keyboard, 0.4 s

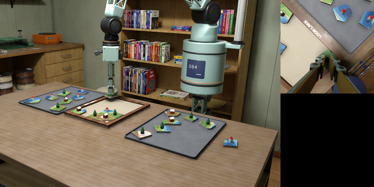R -150 432 1458, -1 100 -1, -6 0 100, 14. Camera 1298, 1 29 96, 100 -2 0

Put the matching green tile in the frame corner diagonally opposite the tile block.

> d2 f2 w1 e1 x14
